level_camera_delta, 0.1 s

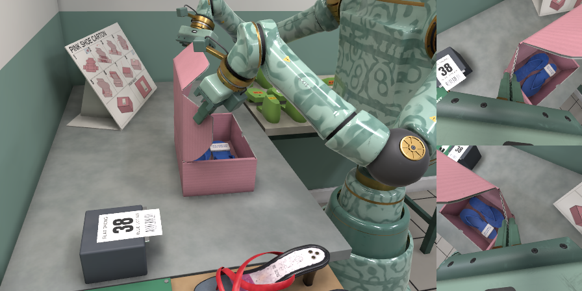R -85 309 1032, -32 81 -49, -84 -1 54, 2. L -26 311 704, -47 81 35, 60 1 80, 2. Base. Camera 534, 1 47 88, 100 -3 0

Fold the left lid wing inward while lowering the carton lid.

R516502489500538500498 L510501517499462501498 B500500500
